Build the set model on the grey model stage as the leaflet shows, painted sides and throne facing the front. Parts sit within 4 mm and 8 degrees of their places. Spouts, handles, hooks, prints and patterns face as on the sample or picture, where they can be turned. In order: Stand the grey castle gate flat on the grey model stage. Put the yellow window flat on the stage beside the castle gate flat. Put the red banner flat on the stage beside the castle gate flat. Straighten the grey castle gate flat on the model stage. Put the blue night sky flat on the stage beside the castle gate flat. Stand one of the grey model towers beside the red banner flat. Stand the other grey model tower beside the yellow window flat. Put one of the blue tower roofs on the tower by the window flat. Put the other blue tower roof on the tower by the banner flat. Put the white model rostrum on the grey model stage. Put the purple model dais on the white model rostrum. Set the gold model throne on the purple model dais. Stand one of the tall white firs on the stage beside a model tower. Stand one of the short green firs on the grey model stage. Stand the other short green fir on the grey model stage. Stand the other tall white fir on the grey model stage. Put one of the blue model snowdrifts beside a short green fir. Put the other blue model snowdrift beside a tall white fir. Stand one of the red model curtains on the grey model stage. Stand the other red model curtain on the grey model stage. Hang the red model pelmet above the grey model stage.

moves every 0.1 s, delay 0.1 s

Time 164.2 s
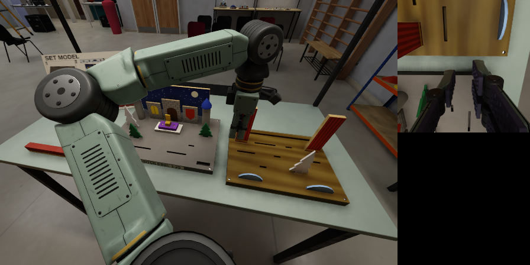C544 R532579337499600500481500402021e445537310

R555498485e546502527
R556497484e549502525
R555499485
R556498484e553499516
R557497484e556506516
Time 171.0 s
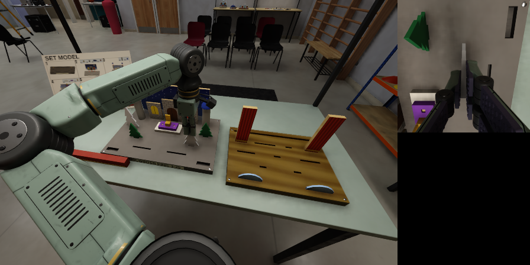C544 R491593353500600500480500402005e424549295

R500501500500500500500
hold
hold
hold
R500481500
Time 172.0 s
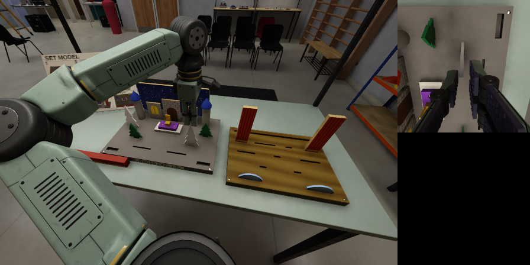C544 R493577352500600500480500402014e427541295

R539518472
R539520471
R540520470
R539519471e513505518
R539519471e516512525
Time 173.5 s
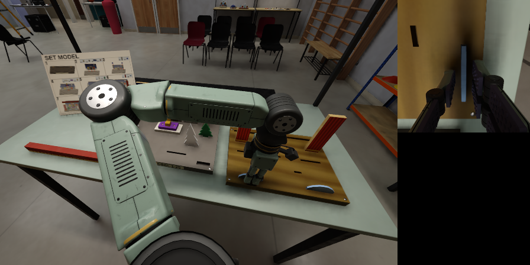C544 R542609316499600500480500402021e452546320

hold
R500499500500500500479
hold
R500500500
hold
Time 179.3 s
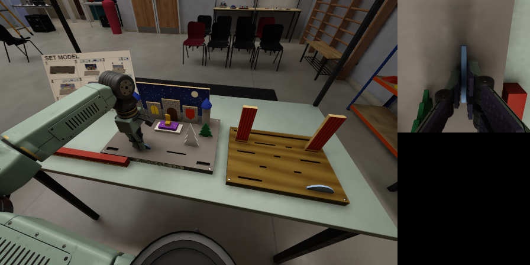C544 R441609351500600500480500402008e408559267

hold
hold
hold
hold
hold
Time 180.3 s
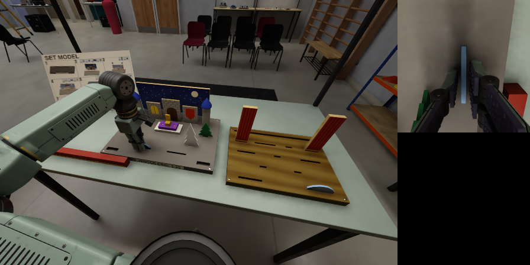C544 R441609351500600500480500402014e408559267

hold
R503481499
R509464497
R527466492500500499500
R545484487499500498507
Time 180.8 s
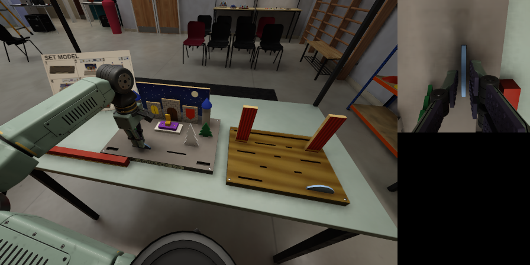C544 R443602350500600500480500402014e409555267

R554496484499500498500
R556499484499500498500
R558500483499500497500
R557501483499500497500
R555500484499500497500
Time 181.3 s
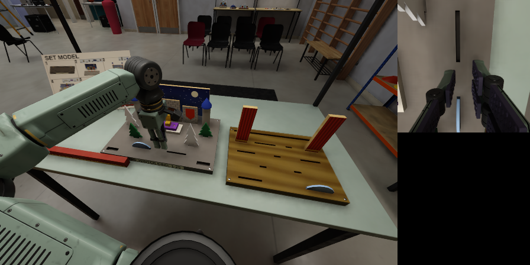C544 R469598343503600499481500402021e412551273

R557500483499500497500
R557500483499500497500
R557501483500500497500
R556500484500500497500
R556500484499501497500e521503538
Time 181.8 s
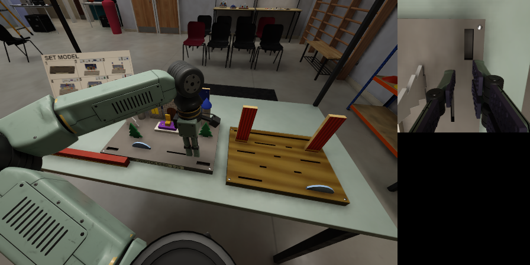C544 R497598334507600499481500402021e419546285

R555500484499501497500e524505540
R556501484499500497500e528498537
R557500483500500497500e533499538
R557500484500500497500e537506541
R556500484e540501537
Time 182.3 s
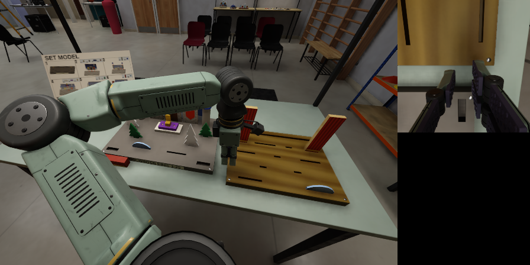C544 R526598326510599498480500402021e433545304

R556500484499500497500e543495532
R556500483e547504534
R556500484500500497500e549505531
R556501484500500497500e551500525
R555500484500500497500e551496519
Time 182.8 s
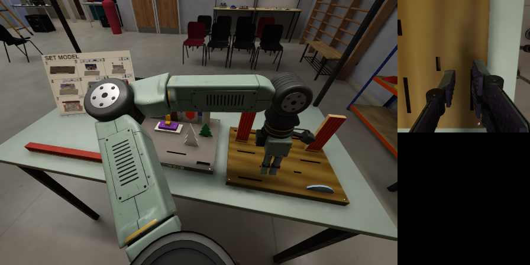C544 R555598317514599497480500402021e457546322

R555500484500500497500e554507520
R555500485500500497500e555509517
R556503485499500497500
R553507485
R537520490500500497500
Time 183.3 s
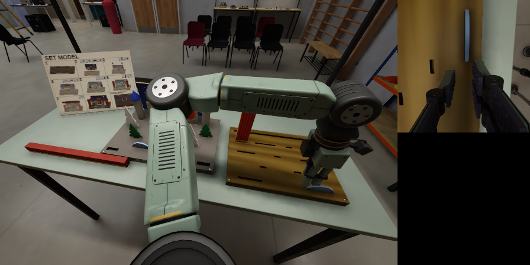C544 R584599308518598496480499402021e485547331

R517530496
R504524500
R501510500
R500501500
hold
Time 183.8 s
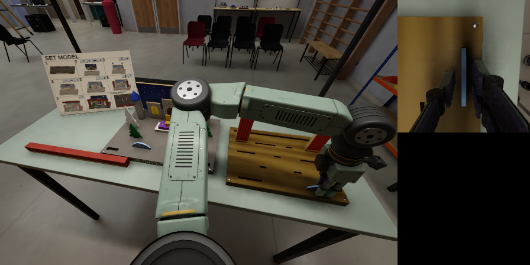C544 R594608305520598496480500402021e495550332

hold
hold
R500500500500500500479
hold
hold
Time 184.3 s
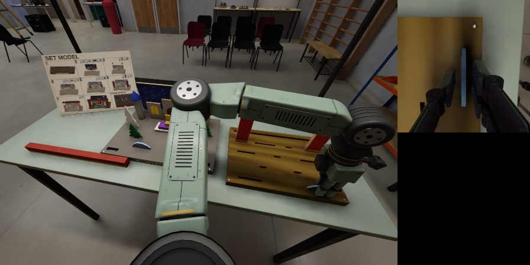C544 R594608305520598496480500402020e495550332

hold
hold
hold
hold
hold
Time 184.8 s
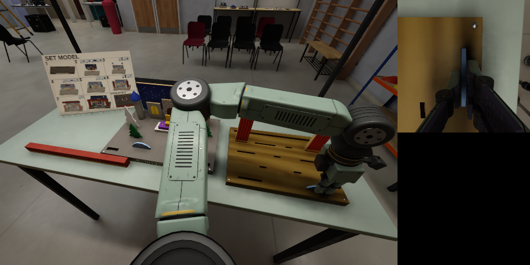C544 R594608305520598496480500402005e495550332

hold
hold
R500489501
R497479501
R484474506
R469476510
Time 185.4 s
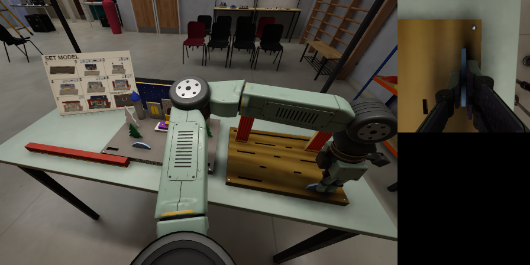C544 R594604306520598496480500402005e494549332

R455485514
R447493517
R445499518
R444500519
R444500518e445518484
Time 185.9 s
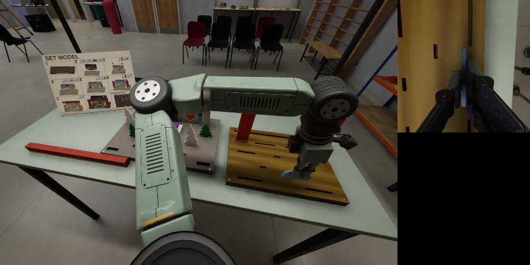C544 R571597313521598496480500402005e470549329

R443500518
R443500518
R444499518
R444499518
R443500519
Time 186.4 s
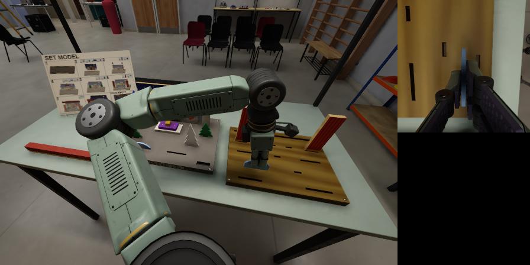C544 R543596322521598496480500402005e443558318

R444500519
R444500519
R443500518
R444499518e472500462
R444499519e475496462
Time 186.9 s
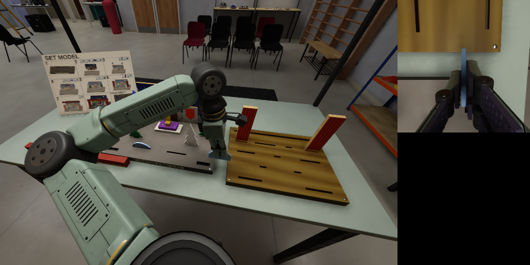C544 R514596332521598496480500402005e423567300

R444499519e479493463
R444502518e483494466
R447505517e486499471
R458514514e490508480
R471522510
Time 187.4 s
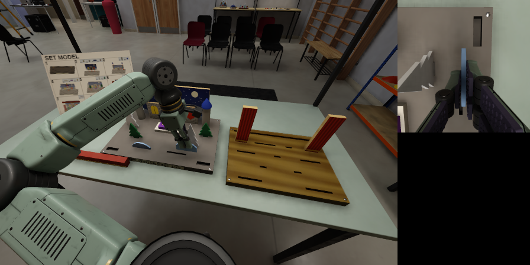C544 R485596341521598496480500402005e412565282

R485517505
hold
hold
hold
R500502501
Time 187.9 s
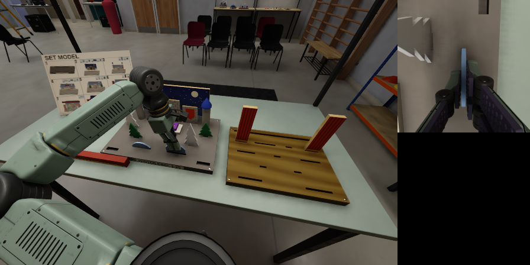C544 R477602344520598496480500402005e410569279

R500504501
R500505500
R500505500
R500505500
R500505500
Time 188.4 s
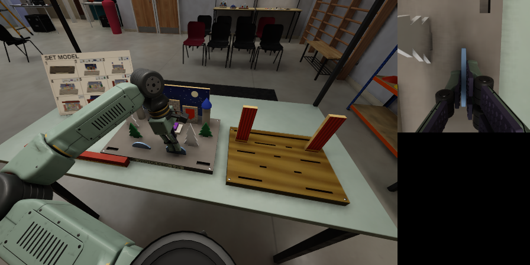C544 R477604344520598496480500402005e410570279

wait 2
R500500500
hold
R500501500
R500505500
R500508500
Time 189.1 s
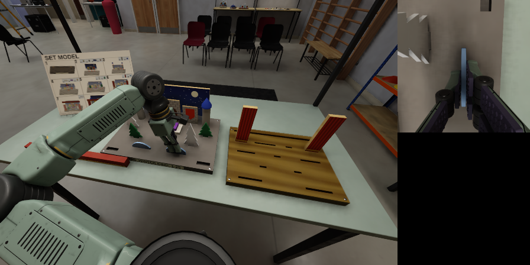C544 R477606344520598496480500402005e410570278

R500507500
hold
hold
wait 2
R500500500500500500510
R500500500500500500508
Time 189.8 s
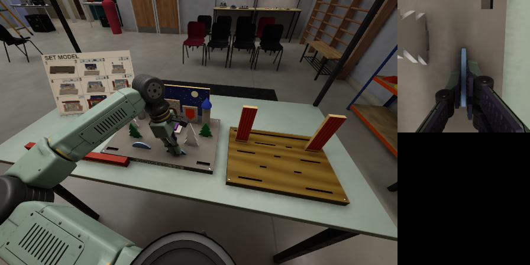C544 R477608344520598496480500402005e410572278

hold
hold
hold
hold
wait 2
R501481500
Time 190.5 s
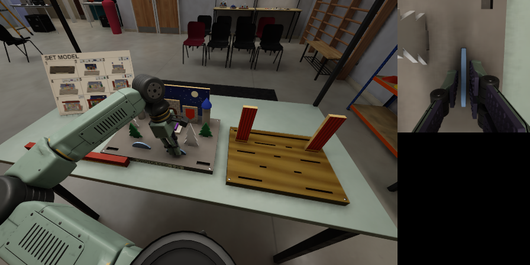C544 R477608344520598496480500402014e410572278

R502461501e504463500
R507449502500500501500e509451504
R513447503500500503515
R518449504501500503500
R521451506501500503500
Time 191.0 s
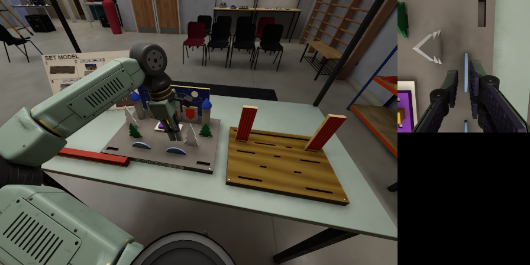C544 R481587345518598496480500402016e413556280

R530457507500500503500
R540467510500500503500
R547477512501500503500
R549484512501500503500
R552485512501500503500
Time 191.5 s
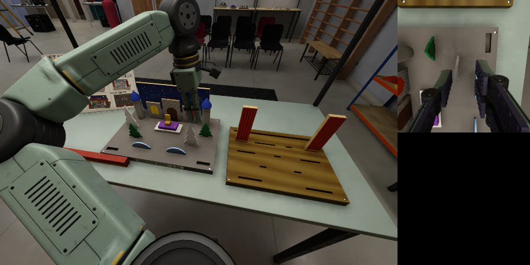C544 R499569349512599497480500402029e426540293

R551486513501500503500
R550486513501500503500e542491534
R551487512501500503500e544495533
R551491513501500503500
R552495513501500503500
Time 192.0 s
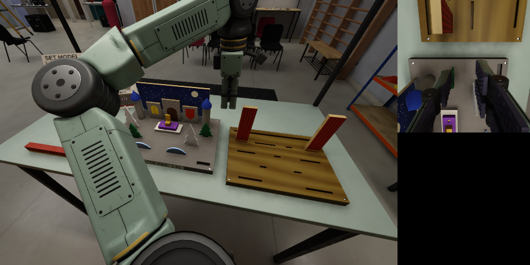C544 R525562356506600498480499402029e448532309

R545510511501500503500
R535526509502500503500e527511520
R519537506e510524519
R507538502501500501500e498524513
R500525500e495515506
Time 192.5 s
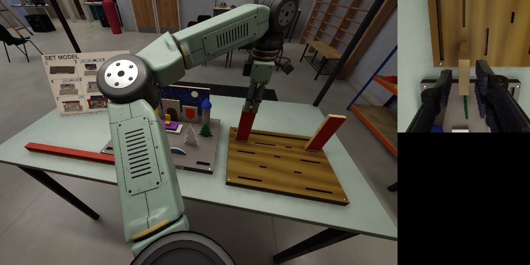C544 R543572360501600499480500402029e466534320

R499509500
hold
hold
R500500500500500500471
hold
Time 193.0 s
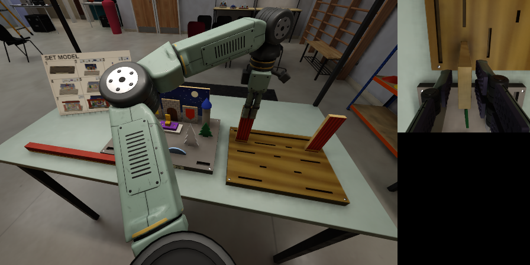C544 R543576360501600500480500402029e464538322

hold
hold
hold
hold
hold
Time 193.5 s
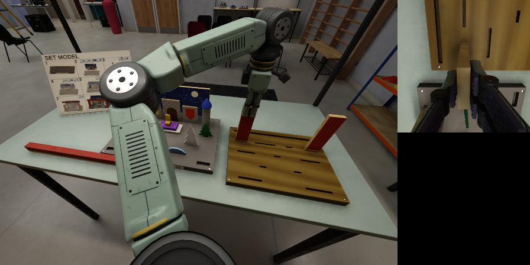C544 R543576360500600500480500402013e464538322

hold
hold
hold
R500490500
R498480498
R490472491
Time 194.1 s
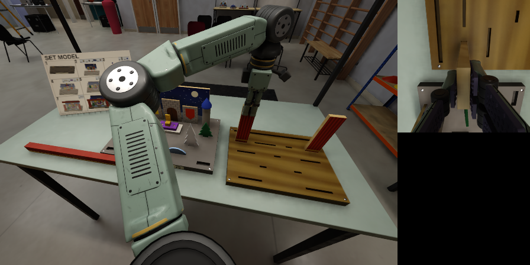C544 R543573360501600500480500402013e465538322

R479473482
R467480474
R459489469
R454494471
R452495475
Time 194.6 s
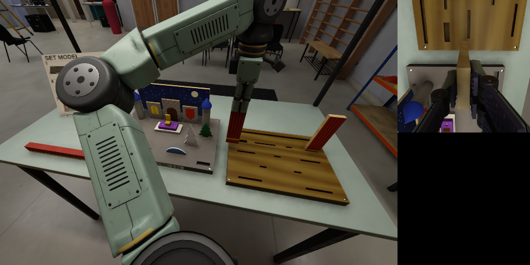C544 R529563349501600501480501402013e453533314

R448495479
R446495483499500501500
R445495489
R444495493e468505466
R445496497e472499462
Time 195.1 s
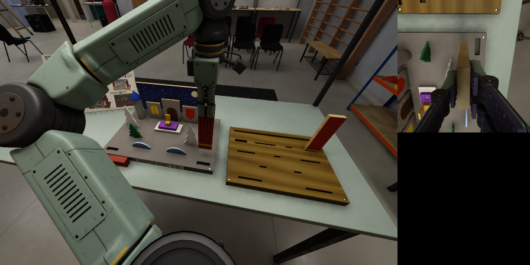C544 R502561340501600500481501402013e433537299

R445496500e476495460
R444498504e480497463
R445500506e484501469
R445501508e488498470
R445500510e490499475
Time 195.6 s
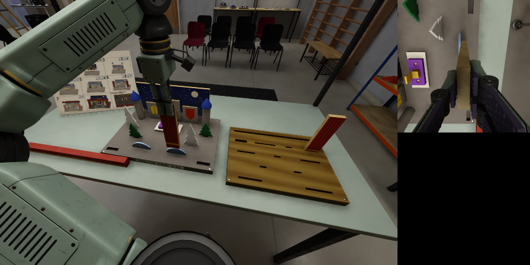C544 R473560341501600500480500402013e421537281

R445500510e491504483
R446501510e494501484
R446501510e497495484
R446499510e498497489
R445501509
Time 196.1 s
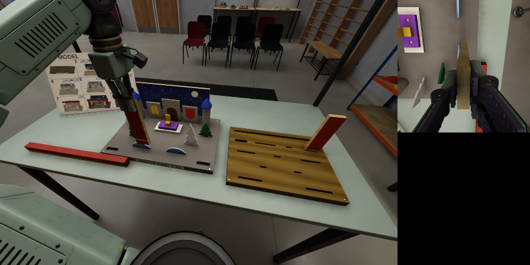C544 R445560347501600500480500402013e417537270

R446504507
R446508505
R450513503e496504493
R460522501e496501489
R475527500e495505489
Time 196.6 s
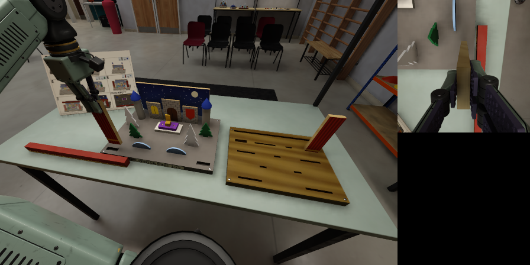C544 R417564349501600500481500402013e415540268

R487520500
hold
hold
hold
R501500500
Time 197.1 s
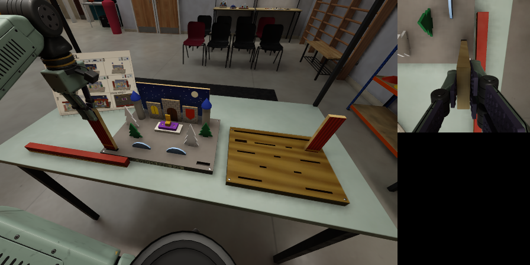C544 R413571349500600500480500402013e413542265

hold
R501502500
R501504500
R500505500
R500505500
R500505500
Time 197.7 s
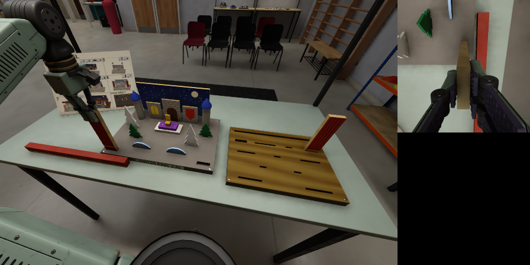C544 R413572349500600500480500402013e413542265

R500505500
hold
hold
hold
R500504500
R500508500
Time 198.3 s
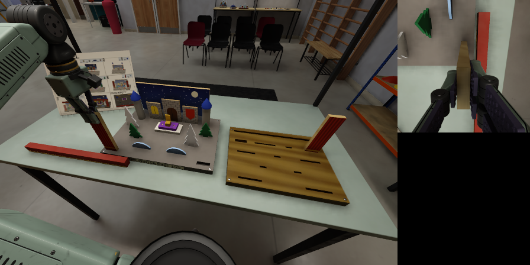C544 R413574349500600500481500402013e412543264

R500507500
hold
hold
R500500500500500500510
R500500500500500500509
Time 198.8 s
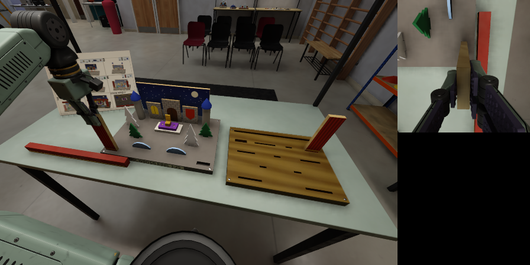C544 R413576349500600500481500402013e412544264

hold
hold
hold
hold
R501480500
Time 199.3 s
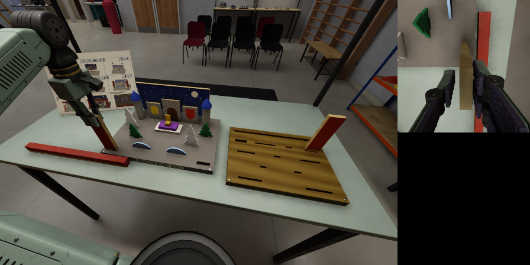C544 R413576349500600500481500402022e412544264

R505462500
R523462500
R542478499500500500507
R553491500
R557497499
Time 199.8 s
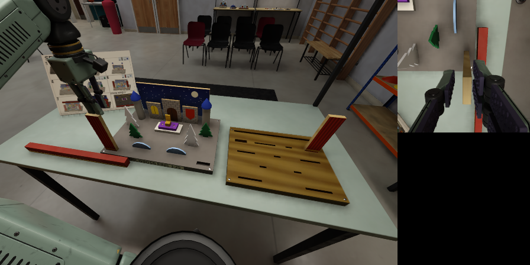C544 R424563349500600500480500402025e415538266

R557500499
R557501500
R558501500e510489512
R558501499e512487513
R557500499
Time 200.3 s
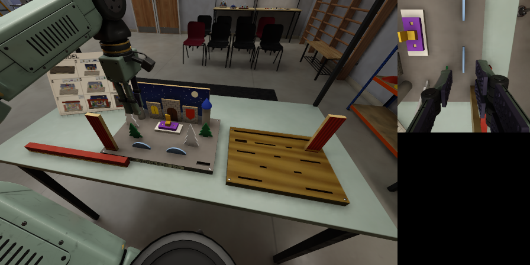C544 R453563349499600500481500402029e419533270

R558500500e511497524
R557500500e511503530
R556501500
R556501499e517499531
R556500499e519502534
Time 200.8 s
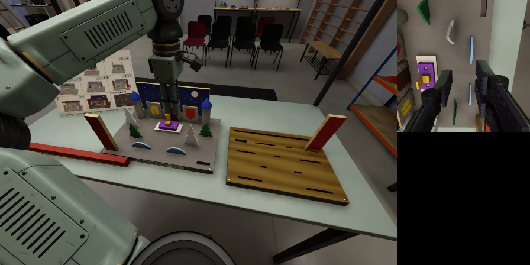C544 R483563348500600500481500402029e426530282

R557500500e523501534
R556501500e526504537
R556500499e529502535
R557500499e532498532
R557500500e536502534
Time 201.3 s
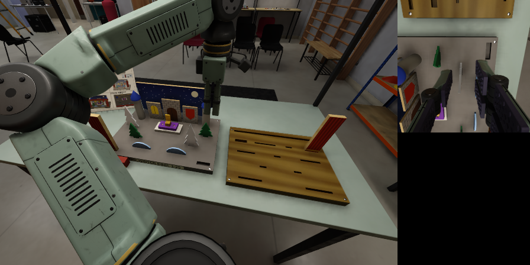C544 R512563348500600500481500402029e438531300

R557500499e539503533
R557501500
R557500499e544500525
R557500499e546506526
R556501500e547504522
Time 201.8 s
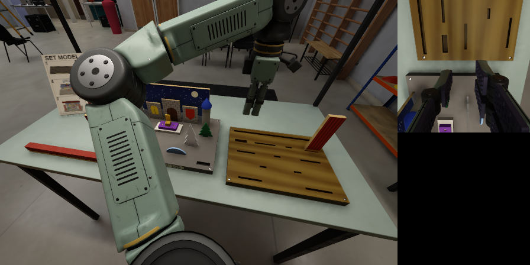C544 R542563347500600500481500402029e459530315

R556501500
R556500499
R556500499
R556500500
R557500500
